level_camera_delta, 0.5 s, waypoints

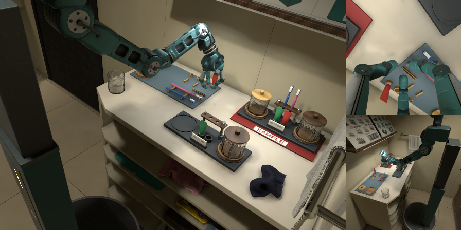R 220 690 1076, 6 100 4, -91 4 42, 26, tips 0 -21 152, 18 10 152, -19 11 152. Base. Camera 821, 5 63 77, 100 -8 0

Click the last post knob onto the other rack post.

R493528534494429506500t500500500i500500500m500500500 B500500500
